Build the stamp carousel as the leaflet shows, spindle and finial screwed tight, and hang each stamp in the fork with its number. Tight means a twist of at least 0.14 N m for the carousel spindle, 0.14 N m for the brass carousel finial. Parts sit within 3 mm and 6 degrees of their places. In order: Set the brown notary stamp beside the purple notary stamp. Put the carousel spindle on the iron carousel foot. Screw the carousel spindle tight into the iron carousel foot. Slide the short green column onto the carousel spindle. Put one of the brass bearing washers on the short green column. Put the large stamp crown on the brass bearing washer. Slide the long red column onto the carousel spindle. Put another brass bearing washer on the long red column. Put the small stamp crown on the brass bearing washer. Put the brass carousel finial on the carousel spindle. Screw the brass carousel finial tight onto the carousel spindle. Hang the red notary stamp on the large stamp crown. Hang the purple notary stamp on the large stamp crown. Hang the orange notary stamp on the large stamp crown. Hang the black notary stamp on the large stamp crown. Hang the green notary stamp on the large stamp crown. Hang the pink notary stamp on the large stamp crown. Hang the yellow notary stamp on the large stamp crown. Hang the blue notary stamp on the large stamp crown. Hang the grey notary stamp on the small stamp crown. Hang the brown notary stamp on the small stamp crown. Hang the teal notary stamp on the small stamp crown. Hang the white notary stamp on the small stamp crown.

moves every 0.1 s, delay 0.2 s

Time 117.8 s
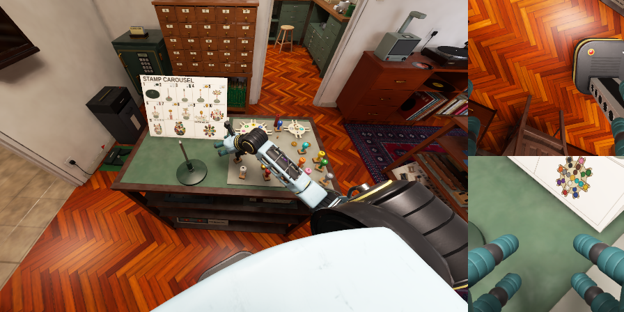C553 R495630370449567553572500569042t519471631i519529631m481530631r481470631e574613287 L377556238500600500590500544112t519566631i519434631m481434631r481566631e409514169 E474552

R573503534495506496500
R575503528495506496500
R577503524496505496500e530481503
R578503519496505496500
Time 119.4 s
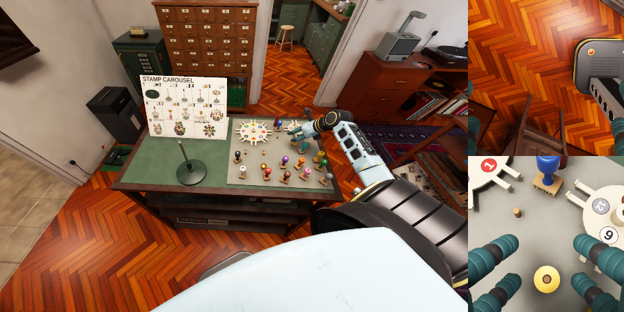C553 R580637390469582548584501554042t519471631i519529631m481530631r481470631e602595287 L377556238500600500590500544112t519566631i519434631m481434631r481566631e409514169 E474552

hold
hold
hold
R499499498
R498499498
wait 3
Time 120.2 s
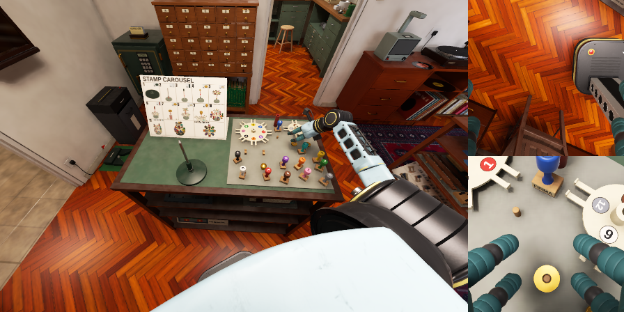C553 R580637390469582548584500554042t519471631i519529631m481530631r481470631e603595287 L377556238500600500590500544112t519566631i519434631m481434631r481566631e409514169 E474552

R501507500
R501514501501500499500
R501521500
R501523500
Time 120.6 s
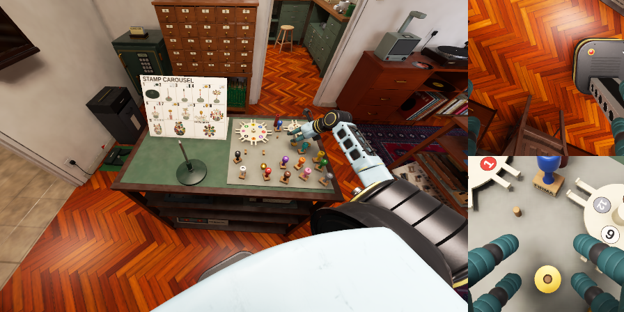C553 R580638390469582548584500554042t519471631i519529631m481530631r481470631e602595287 L377556238500600500590500544112t519566631i519434631m481434631r481566631e409514170 E474552

R501521499
R501516499
R500510498
hold
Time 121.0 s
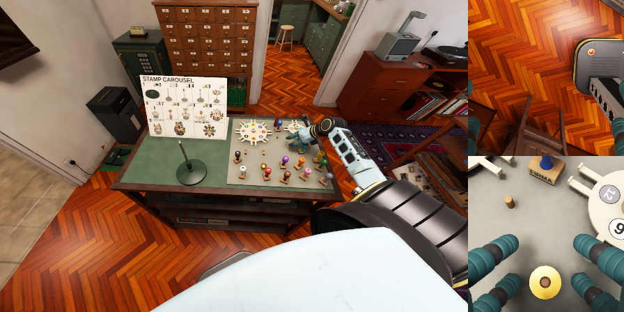C553 R580646390469582549584499554042t519471631i519529631m481530631r481470631e600597287 L377556238500600500590500544112t519566631i519434631m481434631r481566631e409514169 E474552

hold
Rt500506500i500495500m500494500r500505500
Rt500501500i500498500m500498500r500502500
Rt500504499i500493499m500493499r500507499
Rt500504499i500493499m500493499r500508499
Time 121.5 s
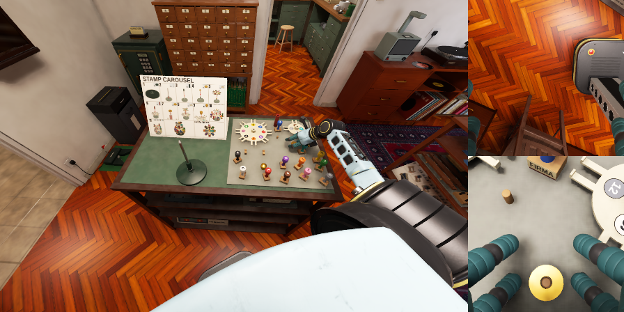C553 R580648390470582549584499554041t519472631i519529631m481529631r481471631e600598287 L377556238500600500590500544112t519566631i519434631m481434631r481566631e409514170 E474552

Rr500507499
Rt500504500i500495499m500495499r500505499
Rt500502501i500498501m500497501r500502501
Rt500503501i500498501m500502501r500498501
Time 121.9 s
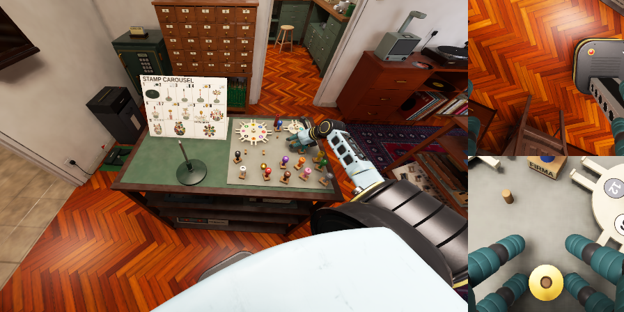C553 R580648390470582549584499554029t519477630i519522630m481522630r481478630e600598287 L377556238500600500590500544112t519566631i519434631m481434631r481566631e409514170 E474552

Rt500501501i500501501m500501501
Rt500501499i500497499m500496499r500504499
Rt500504499i500494499m500491498r500508499
hold
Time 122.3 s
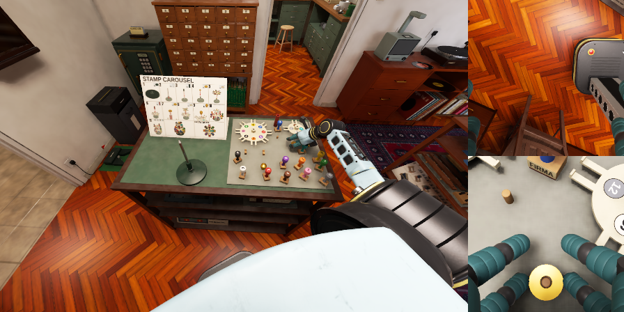C553 R580648390470582549584499554024t519480631i519520631m481522631r481477631e600598287 L377556238500600500590500544112t519566631i519434631m481434631r481566631e409514170 E474552

Rm500493498
Rr500506498
R500500500t500498501i500504501m500499500r500502500
Rm500498500r500503500
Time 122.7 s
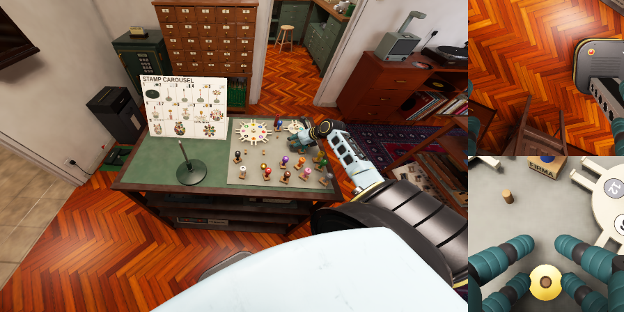C553 R580647390470582549584499554015t519484630i519514630m481520631r481479631e600598287 L377556238500600500590500544112t519566631i519434631m481434631r481566631e409514170 E474552

hold
Ri500502501r500504500
Rm500496500
hold
Rm500495499r500504499
R501495500m500494499r500505499
R500486500
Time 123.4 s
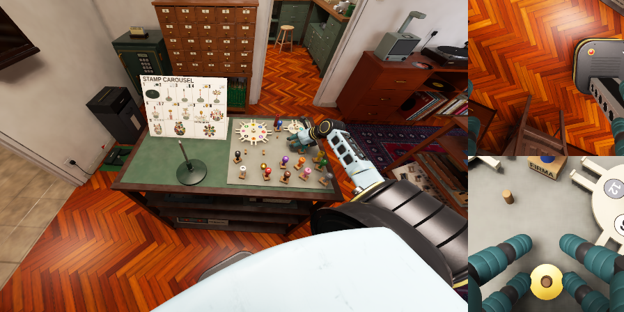C553 R580647390470582549584499554021t519482631i519519631m481521632r481480632e600598287 L377556238500600500590500544112t519566631i519434631m481434631r481566631e409514170 E474552

R499475499m500494498
R495466497m500494498r500506498
R481464492500498500500m500493498
R461466486500496500500r500507498e506495498
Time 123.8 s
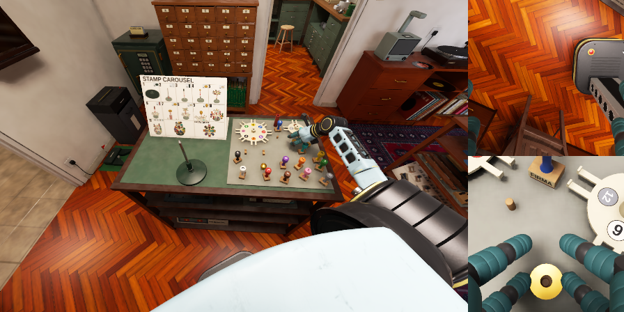C553 R580642390470582549584499554021t519482631i519519631m481520632r481479632e601597286 L377556238500600500590500544112t519566631i519434631m481434631r481566631e409514169 E474552

R442470481500494500500m500493498e502498499
R432472477499494501500r500507498e499500502
R428472476499493501500m500492497
R427472475500493501500r500508498
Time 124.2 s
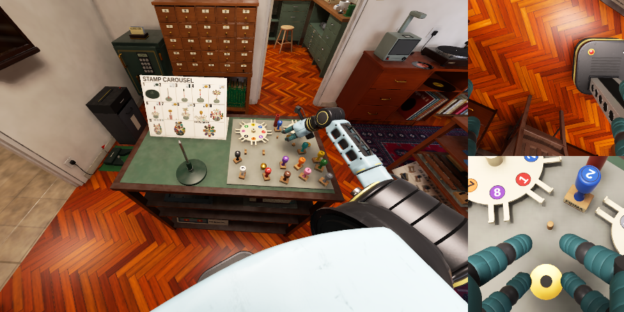C553 R569632387469582548582498557021t519482631i519519631m481520632r481480632e603595286 L377556238500600500590500544112t519566631i519434631m481434631r481566631e409514170 E474552

R427471475500493501500
R427472475500493501500m500492497
R427472475500493501500r500509497
R427471476500493501500m500491497
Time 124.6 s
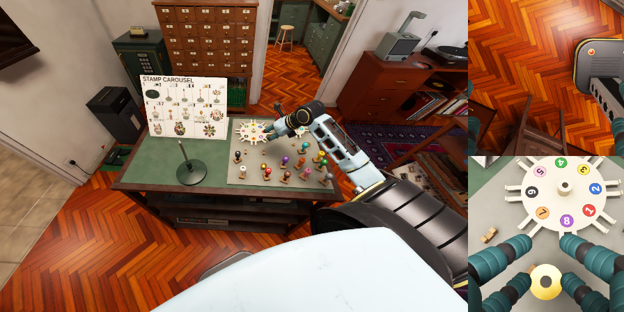C553 R542622378465582545578498563021t519482631i519519631m481520631r481480632e601596289 L377556238500600500590500544112t519566631i519434631m481434631r481566631e409514170 E474552

R427471476499493501500
R427471475499493501500r500510497
R427471475500493501500
R427471475500493501500m500490497
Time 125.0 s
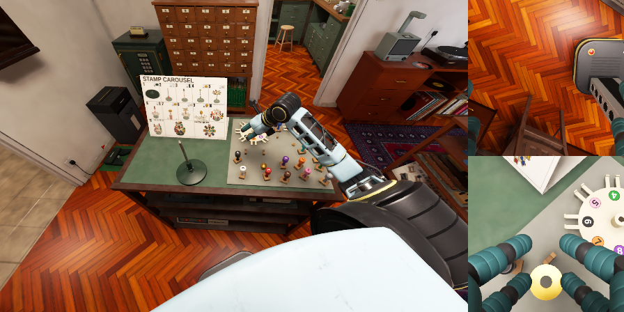C553 R517612369462582542573499569021t519482631i519519631m481520631r481480631e592598298 L377556238500600500590500544112t519566631i519434631m481434631r481566631e409514170 E474552

R427470476500493501500
R428470476500493501500
R428471476500493501500r500511497
R428471475500493501500m500489497
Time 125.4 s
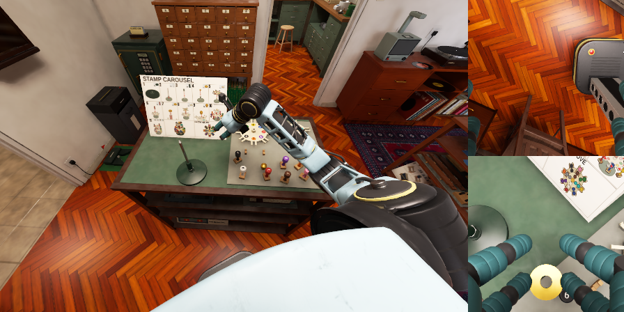C553 R492603361459582539567499574021t519482631i519518631m481520631r481480631e574599309 L377556238500600500590500544112t519566631i519434631m481434631r481566631e409514169 E474552

R429472475500493501500
R430474475500493501500e441480511
R442486479500494501500r500511496
R461504486m500488497r500512496
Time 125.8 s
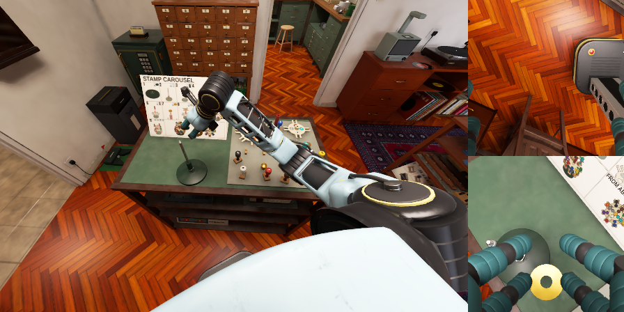C553 R467593353456583535561499579021t519482631i519518631m481520631r481480631e552595316 L377556237500600500590500544112t519566631i519434631m481434631r481566631e409514169 E474552

R480514492500497502500
R493513497
Rm500487496
Rr500512496
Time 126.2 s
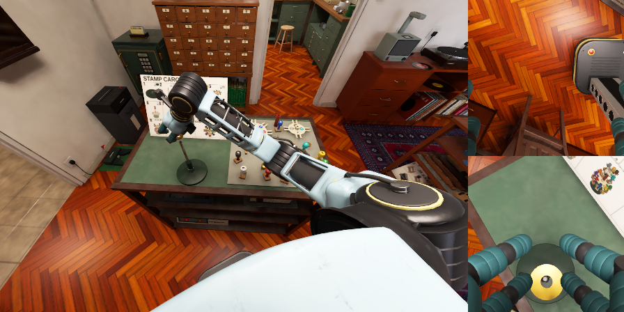C553 R454594348454582533558500582021t519482631i519518631m481520632r481481631e541592316 L377556238500600500590500544112t519566631i519434631m481434631r481566631e410514169 E474552

hold
hold
Rm500486495
Rr500513496
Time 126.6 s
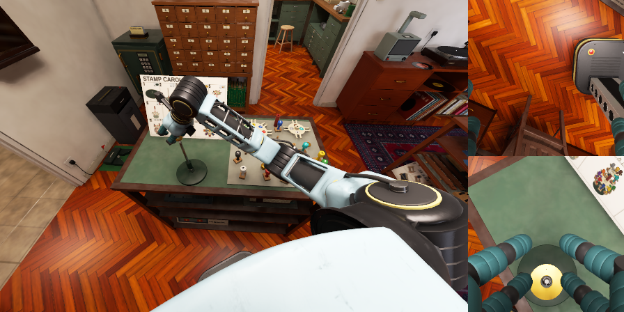C553 R453595348453582533557500582021t519482631i519518631m481520632r481481631e541593316 L377556237500600500590500544112t519566631i519434631m481434631r481566631e410514169 E474552

R503499500
R504499500m500486495
hold
hold
Rm500485495
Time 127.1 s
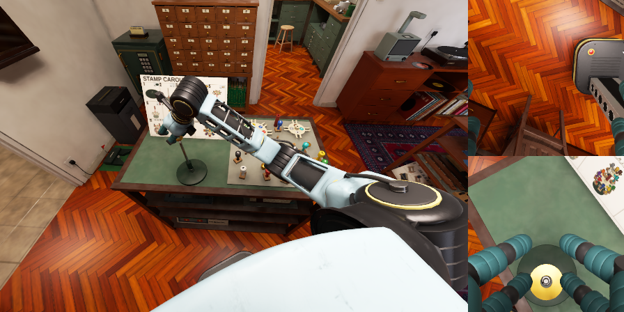C553 R453595349453582533557500582021t519482631i519518631m481520632r481480631e541593316 L377556237500600500590500544112t519566631i519434631m481434631r481566631e410514169 E474552

Rr500514495
hold
R501500499m500485494
R500502499501500500500
R500505499r500515495
R500508499m500485494
R501510499
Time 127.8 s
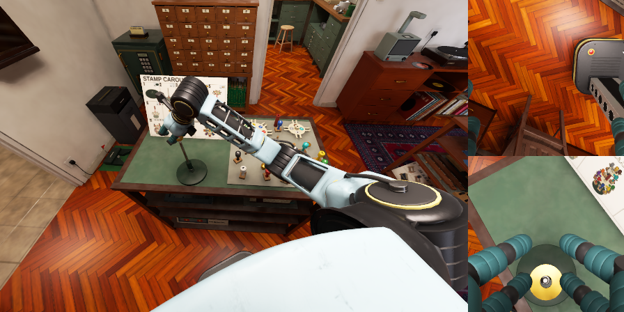C553 R453595349453582533557500582021t519482631i519518631m481519631r481480631e541593316 L377556237500600500590500544112t519566631i519434631m481434631r481566631e410514169 E474552

R502511499m500484494
R502512499
R502511500
R502512500r500516494
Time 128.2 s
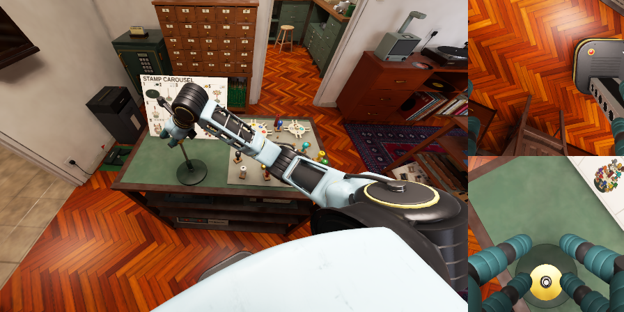C553 R453599348453582533557500582021t519482631i519518631m481519631r481480631e542594315 L377556237500600500590500544112t519566631i519434631m481434631r481566631e410514169 E474552

R502512499502500503500
R503513498505500507500
R504513498508501511500
R505513497511501515500
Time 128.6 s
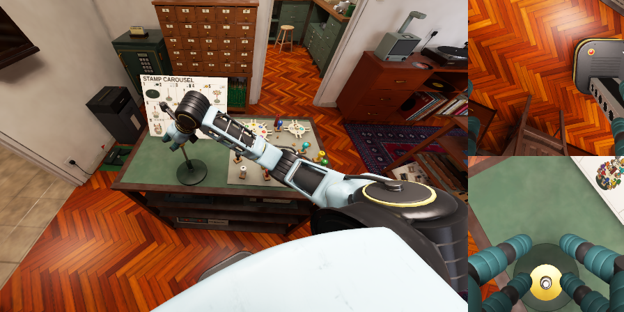C553 R453603348452581534557500582021t519482631i519518631m481519631r481480631e544596313 L377556237500600500590500544112t519566631i519434631m481434631r481566631e410514169 E474552

R505513497512500517500m500483494r500517494
R505514497512500517500
R504519497509499513500e528514481
R503525498506500508500e521510484
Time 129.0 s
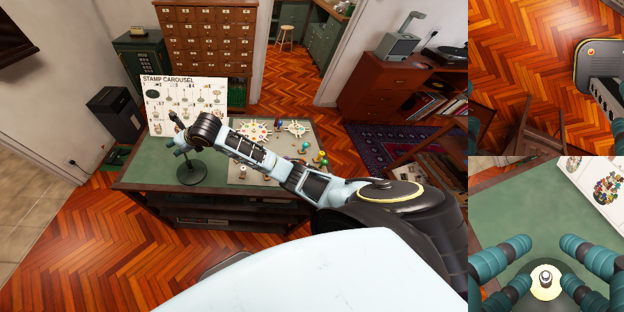C553 R454608348439567544558499582021t519482631i519518631m481519631r481481631e553603308 L377556238500600500590500544112t519566631i519434631m481434631r481566631e409514169 E474552

R502534499e515508486
R502539499501500502500e510508487
R502539499r500518494
R502536499m500482494
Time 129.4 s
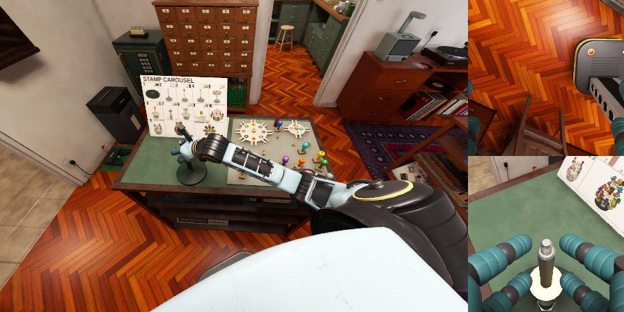C553 R454617348434558548558499582021t519482631i519518631m481519631r481481631e561608302 L377557238500600500590500544112t519566631i519434631m481434631r481566631e409514170 E474552

R501528499r500518493
R501519499t500494500i500506500m500488495r500512494
R501510500t500488500i500512500m500496496r500504496
R501504500m500498497r500502497
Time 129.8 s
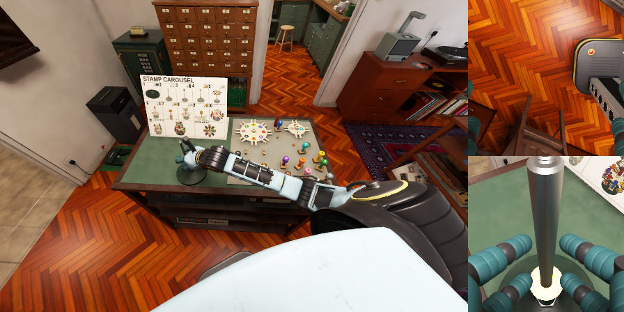C553 R454628348433557547558500582021t519481631i519519631m481519631r481481631e563610298 L377556238500600500590500544112t519566631i519434631m481434631r481566631e409514169 E474552

Rm500499497r500500497
Rm500501499r500499499
Rm500502499r500497499
Rm500504500r500496501
